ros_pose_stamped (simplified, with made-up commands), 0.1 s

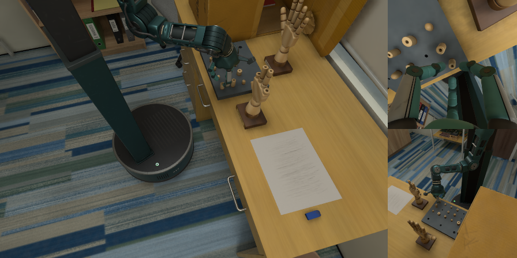R 299 -286 834, 0 0 -100, -99 -14 0, 33, tips 0 -25 152, 21 12 153, -21 12 152. Base. Camera -136 -719 1512, 26 41 -87, 81 -59 -3
pose: {position: {x: 0.2989, y: -0.2860, z: 0.8341}, orientation: {x: 0.755, y: -0.656, z: 0.000, w: 0.000}}
gripper: {position: 0.0329}
thumb: {thumb_x: 0.0000, thumb_y: -0.0248, thumb_z: 0.1522}
index: {index_x: 0.0214, index_y: 0.0124, index_z: 0.1529}
middle: {middle_x: -0.0214, middle_y: 0.0124, middle_z: 0.1525}
base: {forward: 0.0000, left: 0.0000, turn_left: 0.000}

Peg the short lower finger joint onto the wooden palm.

pose: {position: {x: 0.2988, y: -0.2860, z: 0.8294}, orientation: {x: 0.755, y: -0.656, z: 0.000, w: 0.000}}
gripper: {position: 0.0316}
thumb: {thumb_x: 0.0000, thumb_y: -0.0229, thumb_z: 0.1522}
index: {index_x: 0.0190, index_y: 0.0108, index_z: 0.1524}
middle: {middle_x: -0.0195, middle_y: 0.0114, middle_z: 0.1524}
base: {forward: 0.0002, left: 0.0000, turn_left: 0.001}
